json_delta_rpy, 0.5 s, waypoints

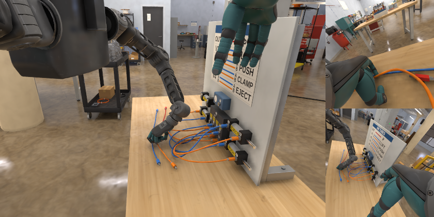R 512 -244 513, -17 7 -98, 39 92 0, 96, tips 15 -12 123, 21 106 124, 4 106 125, -13 107 122. L 242 241 8, -11 14 -98, 78 62 0, 16, tips 17 -26 107, 17 -72 107, 6 -43 74, -10 -40 66. Base. Camera 478 -629 575, -22 90 -38, 97 24 0

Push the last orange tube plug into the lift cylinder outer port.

{"right": {"position": {"x": 0.2, "y": 0.3, "z": 0.0}, "thumb": {"thumb_x": -0.1, "thumb_y": 0.1, "thumb_z": 0.0}}, "left": {"position": {"x": 0.2, "y": 0.4, "z": 12.9}, "grip": 0.14, "thumb": {"thumb_x": -0.1, "thumb_y": -0.4, "thumb_z": 0.0}, "index": {"index_x": 0.1, "index_y": 3.9, "index_z": 0.1}, "middle": {"middle_x": 0.0, "middle_y": -0.2, "middle_z": 0.4}, "ring": {"ring_x": 0.0, "ring_y": 0.0, "ring_z": 0.1}}}
